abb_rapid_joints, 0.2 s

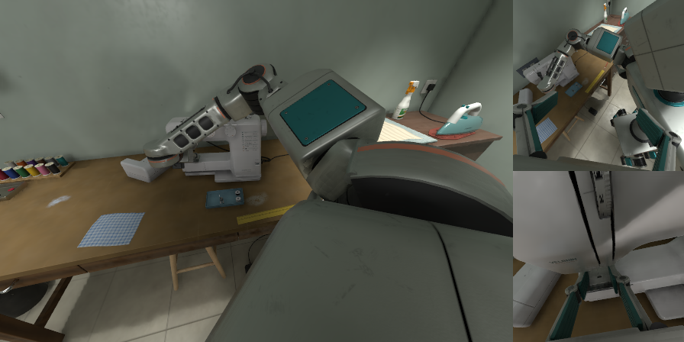R joints 124 35 -134 90 -155 93 92, 764 -471 105, 49 -66 -57, -80 -59 0, 40. L joints 116 25 -31 107 -92 112 -46, 351 42 548, -10 -78 -62, -92 32 -24, 144. Torso joints 176. Camera 168 -74 521, 42 -68 -61, -85 -53 0
T_ROB_R: MoveAbsJ [124.0,34.8,-133.9,89.7,-155.2,93.1,91.6], vmax, fine, tool0;
T_ROB_R: g_MoveTo 40.5;
T_ROB_L: MoveAbsJ [116.2,24.9,-30.8,106.9,-91.9,112.0,-46.3], vmax, fine, tool0;
T_ROB_L: g_MoveTo 144.0;
Set_torso [175.8];

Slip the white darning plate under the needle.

T_ROB_R: g_MoveTo 55.5;
